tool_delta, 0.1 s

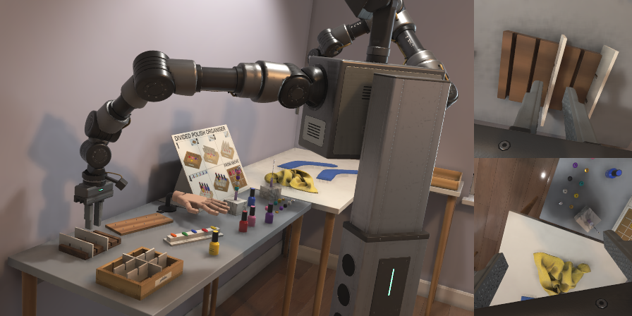R 320 241 1942, 0 100 0, -99 0 -10, 110. L -360 552 1363, 1 100 0, -45 0 -89, 24. Base. Camera 628, 2 23 97, 99 -10 0

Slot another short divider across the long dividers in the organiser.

R500500500 L494500524500500500500 B500500500
